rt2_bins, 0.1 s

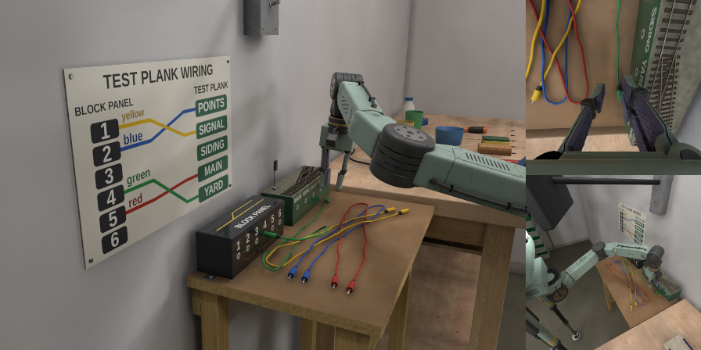R 780 -183 934, 10 1 -99, 99 6 10, 26. Base. Camera 409 970 1304, 43 -86 -28, -90 -44 0

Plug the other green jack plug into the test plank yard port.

0 130 128 123 128 127 127 200 128 128 128
